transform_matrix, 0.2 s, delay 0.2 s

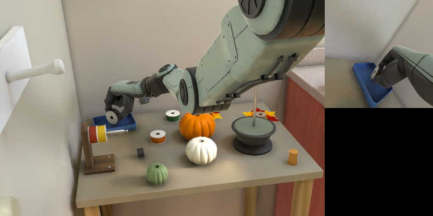R 857 -109 43, 35 26 -90, 83 36 42, 6, tips 20 39 148, 21 73 150, 8 54 76, -14 52 68. Camera -188 354 613, 76 -48 -44, -55 -83 -5
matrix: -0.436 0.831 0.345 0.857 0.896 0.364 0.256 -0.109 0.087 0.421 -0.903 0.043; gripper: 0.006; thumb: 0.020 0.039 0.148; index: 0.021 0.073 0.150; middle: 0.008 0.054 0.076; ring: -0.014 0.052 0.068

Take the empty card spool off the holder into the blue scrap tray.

matrix: -0.436 0.831 0.345 0.857 0.896 0.364 0.254 -0.108 0.085 0.420 -0.903 0.033; gripper: 0.007; thumb: 0.020 0.037 0.148; index: 0.021 0.074 0.150; middle: 0.008 0.053 0.077
